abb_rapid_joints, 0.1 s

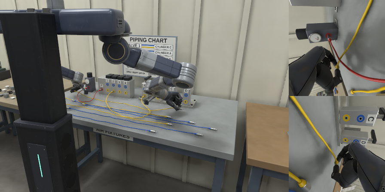R joints 68 67 -121 94 1 -80 51, 460 -451 886, -12 -75 -65, 99 -16 -1, 2, tips 17 34 106, 19 58 108, 7 44 64, -10 42 57, -22 41 52. L joints 41 70 -116 76 9 -68 49, 599 342 887, 12 76 -64, -99 15 0, 2, tips 17 -34 106, 18 -58 108, 7 -45 64, -10 -41 57, -22 -41 51. Torso joints 647. Base. Camera -701 -522 1366, 92 23 -33, 24 -97 0
T_ROB_R: MoveAbsJ [67.8,66.6,-121.0,94.1,1.4,-79.9,51.4], vmax, fine, tool0;
T_ROB_R: g_MoveTo 2.2;
T_ROB_R: Set_thumb [17.5,33.9,106.2];
T_ROB_R: Set_index [18.6,57.7,107.8];
T_ROB_R: Set_middle [6.7,44.4,63.9];
T_ROB_R: Set_ring [-10.2,42.2,56.9];
T_ROB_R: Set_little [-21.8,41.4,51.5];
T_ROB_L: MoveAbsJ [40.9,70.2,-116.5,76.1,8.7,-68.1,48.9], vmax, fine, tool0;
T_ROB_L: g_MoveTo 2.3;
T_ROB_L: Set_thumb [17.3,-33.9,106.3];
T_ROB_L: Set_index [18.3,-57.6,108.3];
T_ROB_L: Set_middle [6.7,-44.9,63.6];
T_ROB_L: Set_ring [-10.2,-41.4,56.8];
T_ROB_L: Set_little [-21.6,-41.2,51.4];
Set_torso [647.1];
Set_base [0.0,0.0,0.0];

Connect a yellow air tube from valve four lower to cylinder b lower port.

T_ROB_R: MoveAbsJ [72.8,67.8,-123.8,97.8,-0.3,-79.1,52.3], vmax, fine, tool0;
T_ROB_R: g_MoveTo 0.0;
T_ROB_R: Set_thumb [17.6,37.0,105.0];
T_ROB_R: Set_index [19.3,53.8,105.7];
T_ROB_R: Set_middle [6.7,44.5,63.9];
T_ROB_R: Set_ring [-10.2,43.2,57.0];
T_ROB_R: Set_little [-21.3,41.0,51.7];
T_ROB_L: MoveAbsJ [42.1,70.5,-118.2,81.5,7.9,-72.1,51.0], vmax, fine, tool0;
T_ROB_L: g_MoveTo 0.0;
T_ROB_L: Set_thumb [18.1,-38.7,104.2];
T_ROB_L: Set_index [19.3,-52.3,105.5];
T_ROB_L: Set_middle [6.7,-44.6,64.2];
T_ROB_L: Set_ring [-10.4,-41.6,56.7];
T_ROB_L: Set_little [-21.0,-40.8,51.6];
Set_base [0.1,0.0,0.0];
